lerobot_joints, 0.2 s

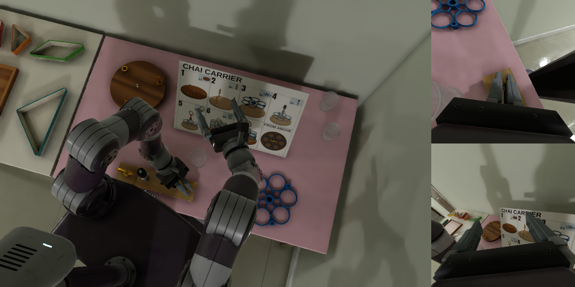R joints -13 -4 64 99 -51 -58 -152, 445 52 375, 52 80 -29, 80 -58 -16, 94. L joints -3 39 81 70 94 41 -15, 242 34 43, -12 -64 -76, -98 18 0, 11. Torso joints 826. Base. Camera 131 -174 1510, 20 15 -97, 58 -81 0
{"right_j1.pos": -13.1, "right_j2.pos": -4.4, "right_j3.pos": 63.6, "right_j4.pos": 99.0, "right_j5.pos": -51.3, "right_j6.pos": -58.1, "right_j7.pos": -152.4, "right_grip.pos": 100, "left_j1.pos": -3.2, "left_j2.pos": 38.7, "left_j3.pos": 81.0, "left_j4.pos": 70.1, "left_j5.pos": 94.1, "left_j6.pos": 40.6, "left_j7.pos": -14.9, "left_grip.pos": 12, "t1.pos": 826.5, "forward.pos": 0.0, "left.pos": 0.0, "turn_left.pos": 0.0}

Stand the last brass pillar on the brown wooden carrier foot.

{"right_j1.pos": -13.1, "right_j2.pos": -4.5, "right_j3.pos": 63.6, "right_j4.pos": 99.1, "right_j5.pos": -51.2, "right_j6.pos": -58.2, "right_j7.pos": -152.5, "right_grip.pos": 100, "left_j1.pos": -3.2, "left_j2.pos": 35.2, "left_j3.pos": 81.1, "left_j4.pos": 73.1, "left_j5.pos": 93.8, "left_j6.pos": 40.6, "left_j7.pos": -14.4, "left_grip.pos": 0, "t1.pos": 826.6, "forward.pos": -0.1, "left.pos": -0.2, "turn_left.pos": 0.0}
